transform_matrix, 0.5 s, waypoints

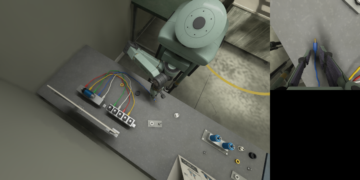R 455 6 52, 4 10 -99, 92 -40 0, 27. Base. Camera 835 -5 968, -34 -15 -93, -54 84 7
matrix: 0.399 0.916 0.039 0.455 0.911 -0.401 0.097 0.006 0.105 -0.003 -0.994 0.052; gripper: 0.027
base: 0.000 0.000 0.000

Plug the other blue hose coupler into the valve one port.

matrix: 0.382 0.923 0.044 0.466 0.917 -0.385 0.103 0.006 0.112 0.001 -0.994 0.031; gripper: 0.039
